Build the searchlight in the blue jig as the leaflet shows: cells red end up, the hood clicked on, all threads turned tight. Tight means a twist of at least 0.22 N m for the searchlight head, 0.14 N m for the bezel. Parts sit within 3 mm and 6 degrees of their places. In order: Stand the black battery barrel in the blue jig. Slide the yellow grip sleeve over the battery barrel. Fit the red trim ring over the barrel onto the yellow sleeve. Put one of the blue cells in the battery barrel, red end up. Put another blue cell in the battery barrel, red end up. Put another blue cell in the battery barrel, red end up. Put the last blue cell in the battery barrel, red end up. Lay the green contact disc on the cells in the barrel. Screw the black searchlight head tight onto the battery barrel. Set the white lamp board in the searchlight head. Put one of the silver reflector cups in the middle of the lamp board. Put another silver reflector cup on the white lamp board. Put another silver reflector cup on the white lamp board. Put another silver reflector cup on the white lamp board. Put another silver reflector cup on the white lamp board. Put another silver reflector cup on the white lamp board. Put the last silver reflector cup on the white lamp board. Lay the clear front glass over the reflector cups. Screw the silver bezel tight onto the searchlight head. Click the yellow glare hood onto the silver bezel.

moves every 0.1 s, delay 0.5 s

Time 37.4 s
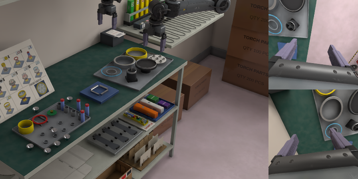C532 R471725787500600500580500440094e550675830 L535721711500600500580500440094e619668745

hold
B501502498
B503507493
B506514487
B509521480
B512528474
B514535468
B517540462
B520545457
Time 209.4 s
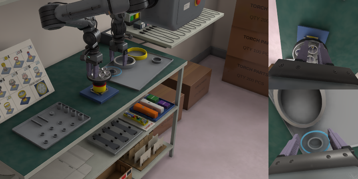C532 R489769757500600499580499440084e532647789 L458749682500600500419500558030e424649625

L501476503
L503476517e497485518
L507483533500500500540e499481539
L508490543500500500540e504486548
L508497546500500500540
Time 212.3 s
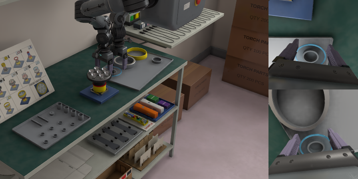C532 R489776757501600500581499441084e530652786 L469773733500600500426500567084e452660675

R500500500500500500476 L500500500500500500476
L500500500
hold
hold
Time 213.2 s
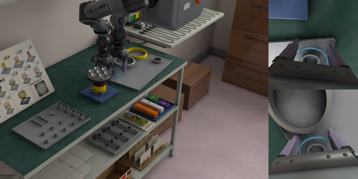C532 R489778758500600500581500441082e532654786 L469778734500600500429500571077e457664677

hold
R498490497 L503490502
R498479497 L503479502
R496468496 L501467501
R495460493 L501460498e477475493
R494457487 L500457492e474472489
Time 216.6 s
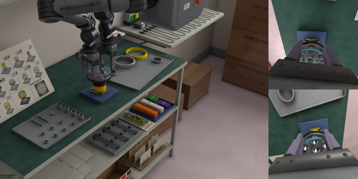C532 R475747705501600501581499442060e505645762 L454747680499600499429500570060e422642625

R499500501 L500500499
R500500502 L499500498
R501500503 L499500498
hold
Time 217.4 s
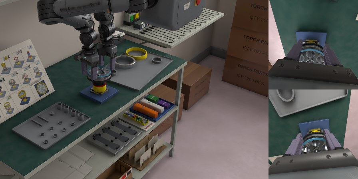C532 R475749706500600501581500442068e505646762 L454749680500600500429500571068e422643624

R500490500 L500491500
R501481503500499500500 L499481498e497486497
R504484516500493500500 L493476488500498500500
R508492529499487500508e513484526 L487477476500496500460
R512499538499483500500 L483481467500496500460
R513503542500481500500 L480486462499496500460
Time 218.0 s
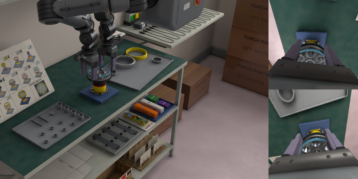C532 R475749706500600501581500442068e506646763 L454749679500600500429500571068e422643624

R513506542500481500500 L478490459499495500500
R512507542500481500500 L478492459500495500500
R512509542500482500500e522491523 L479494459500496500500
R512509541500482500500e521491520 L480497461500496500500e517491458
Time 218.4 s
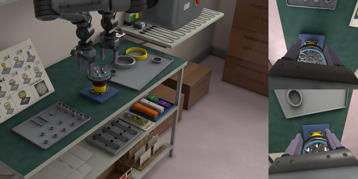C532 R478743715500600500588500453068e509640770 L450739673500600501427500568068e421636616

R513510541500481500500e522492519 L483502469500496500500
R512512541500481500500e523496518 L488506479500497500500
R512513542500481500500e528506518 L494505489500498500460
R512514540500481500500e531513517 L498501496499500500468
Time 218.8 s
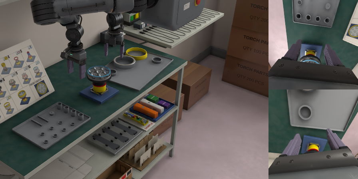C532 R484745733500600500598500480076e519636782 L440734655500600500422500563068e424631594

R512517540500481500500e529514514
R511520539500481500500e526513511 L500500501500500501500
R511523535500481500500e520513507
R510526531500482500500e517516504
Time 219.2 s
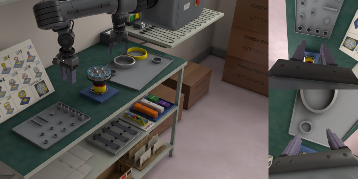C532 R490750751500600500600500509076e529633791 L434735643500600500419500559037e430629580

R507526522500485500500e510518500
R504522512500488500500e503516497
R500512504e501508498
R500504501e499502499
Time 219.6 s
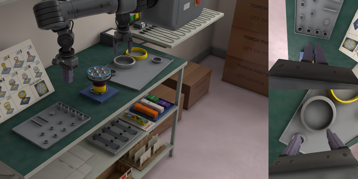C532 R496760770500600499592500540076e544640797 L433735643500600500419500559012e430629579

hold
hold
R499506499500499501500
R498512499501499501500
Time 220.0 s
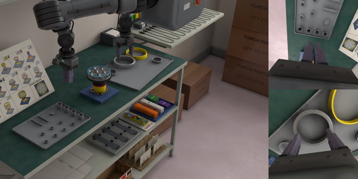C532 R498769776501600499583500555076e546646797 L433735643499600500419500559012e430629579

R499513499
R499511500500500500515
R500506500
hold
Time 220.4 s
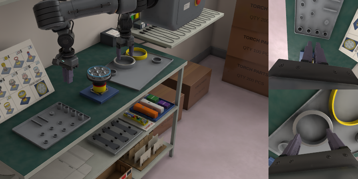C532 R498769777500600499583500555076e546646797 L433735643499600500419500559012e430629579

R500500500
hold
hold
hold
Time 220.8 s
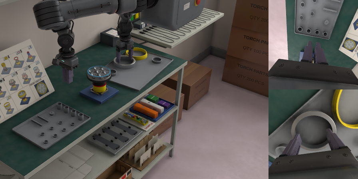C532 R498774777500600500583500556076e545649795 L433735643499600500419500559012e430629579

hold
R500490500
R500478499500499500500
R496469491500493500500
R492467480500486500500
R489469470500482500500
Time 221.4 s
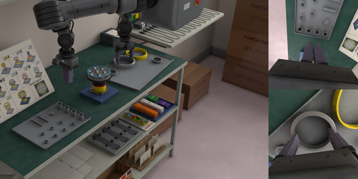C532 R498774776500600500583500556089e545650795 L433735643499600500419500559012e430629579

R487472464500481500500
R486475461500481500500e474486490
R486477460500481500500
R485479459500481499500
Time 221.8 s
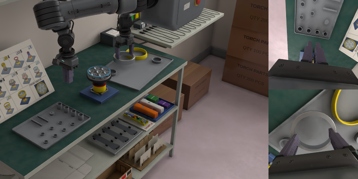C532 R497764774500600500578500562089e546645797 L433735643500600500419500559012e430629579

R485480458500481499500
R485481457500481500500
R485482457500481500500
R485483457499481500500e469489474
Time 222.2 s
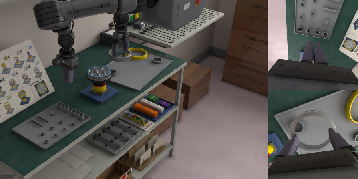C532 R490752758499600500557500582089e538638795 L433735643500600500419500559012e430629579

R484484457499481500500e470489472
R485486457500481500500
R484486455500481500500
R484488455500481500500
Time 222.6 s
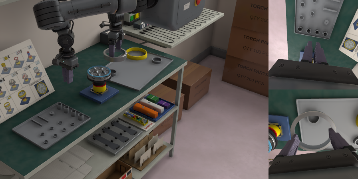C532 R484744740500600500531500595089e525634788 L433735643499600500419500559012e430629579

R484490455500481500500
R484493455500481500500
R485496457499482500500
R488504466499485500500
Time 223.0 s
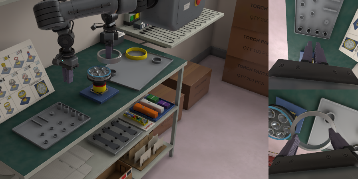C532 R476737720500600500502500600089e512630776 L433735643499600500419500559012e430629579

R492510477500489500500
R496508489500494500500
R499503497
hold
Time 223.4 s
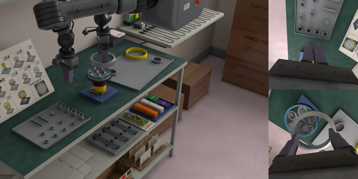C532 R469733701500600500473500596089e500628760 L433735643499600500419500559012e430629579

hold
R500501500
R499507499
R499514499
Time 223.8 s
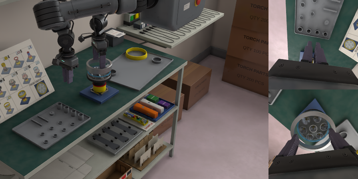C532 R466736692501600499460501592089e496630749 L433735643499600500419500559012e430629579

R500515499
R500513500
R500511500
R500510500
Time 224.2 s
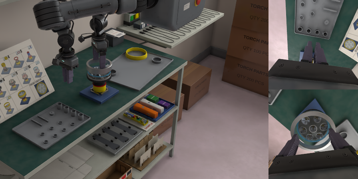C532 R466737692501600499460501592089e496630749 L433735643499600500419500559012e430629579

R501507500
hold
R500501500
hold
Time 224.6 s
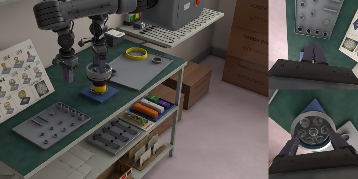C532 R466743692501600499460501592089e496634747 L433735643499600500419500559012e430629579

R500501500500503500500
R500501500500520500500
R500501500500539500500 L500500500
R500501500500548499500
R500501500500549499500
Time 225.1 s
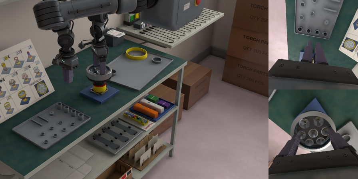C532 R466745692500600499460501592089e496636747 L433735643499600500419500559012e430629579

R500501500500549500500
R500501500500549500500
R500501500500550499500
R500501500500549499500e502506500
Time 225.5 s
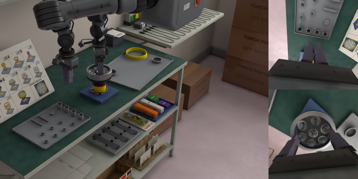C532 R466745692500600500489500599089e497639748 L433735643500600500419500559012e430629579

R500501500500549499500e500500499
R500501500500549499500e500499500
R501501500500549499500e500498501
R501501500500548499500e500500500
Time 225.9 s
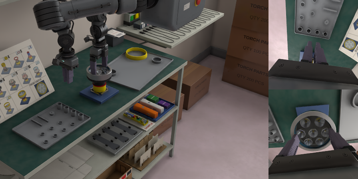C532 R466745692500600499566500575089e500649750 L433735643500600500419500559012e430629579

R501501500500548499500e500500500
R501501500500549499500e500502499
R500500500500549499500e500501499
R500500500500548499500e500501499
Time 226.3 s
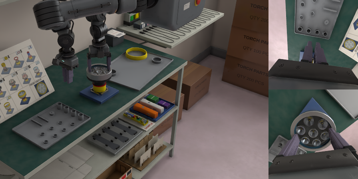C532 R466745692500600499598500519089e500649750 L433735643499600500419500559012e430629579

R500500500499548499500e499498499
R501500500499549499500e501501502
R501500499500549499500
R501500499500545499500
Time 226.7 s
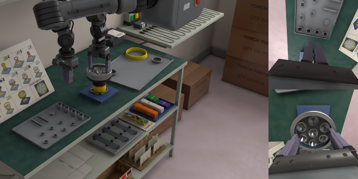C532 R466745692500600500585500448089e500648750 L433735643499600500419500559012e430629579

R500500500499528499500
R500500500
hold
hold
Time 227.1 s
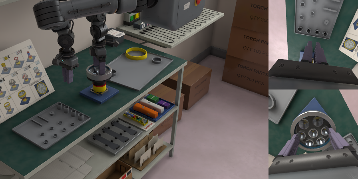C532 R466745692500600500528500404089e500649750 L433735643499600500419500559012e430629579

R501500499499500500490
R501500499499500500490
R500500499499500499490
hold
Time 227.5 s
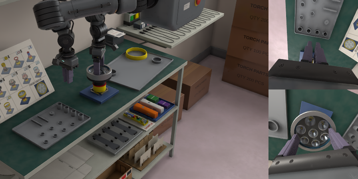C532 R466745692500600500485500401088e502653750 L433735643499600500419500559012e430629579

hold
R500500501500500500503
R500500501500488500500
R500500500500466500500e496488500
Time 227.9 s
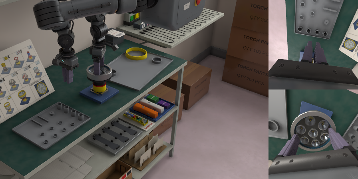C532 R466745692500600500485500401088e502653750 L433735643499600500419500559012e430629579

R500500500499452501500
R500500500499448501500
R500500501500447500500e493482496
R500500500500447500500
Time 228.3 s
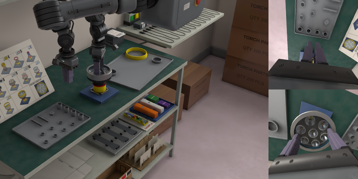C532 R466745692501600500487500401082e502653750 L433735643500600500419500559012e430629579

R500500500500448500500
R501500500500448500500e494482493
R500499500499447501500
R499499500499447501500e498491499
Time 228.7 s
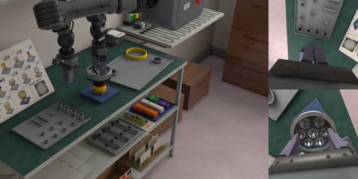C532 R466745692500600499555499416082e500647750 L433735643500600500419500559012e430629579

R500500500500447500500e500503499
R500501499500447500500e500502499
R500500500500448501500e500499500
R500499501500448501500e500501500
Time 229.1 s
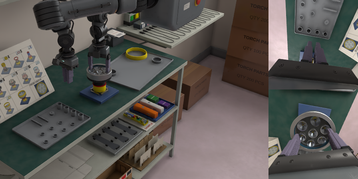C532 R466745692500600499600499491082e496637747 L433735643499600500419500559012e430629579

R500500500500447500500e501502501
R500501500499447500500e500499501
R500500500499447500500e500499501
R500499501500447501500e500502500
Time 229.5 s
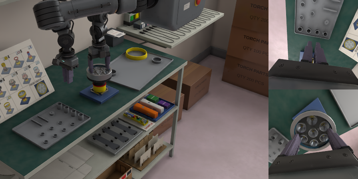C532 R466745692501600499582500558082e496638747 L433735643500600500419500559012e430629579

R500500500500447501500e500500500
R500500499500447500500e500500499
R500500500500448500500e499498498
R500500500499448500500e500498501
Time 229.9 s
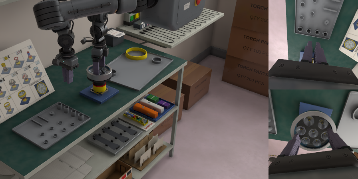C532 R466745692501600499515501599082e496637747 L433735643500600500419500559012e430629579

R500500500499447500500e501502502
R500500500500447500500e500501499
R500500500500447501500e500500500
R499500500499447501500e500501501
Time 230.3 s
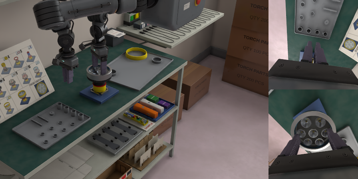C532 R466745692501600500439501580082e496638747 L433735643499600500419500559012e430629579

R500500501500447500500e499496499
R500500500500447500500
R500500499500459500509
R500500500500481500500
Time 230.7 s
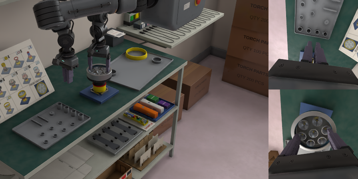C532 R466745692501600499401501512082e496637747 L433735643499600500419500559012e430629579

hold
R500500500500500500500
R500500500500512500500
R500500500500534500500
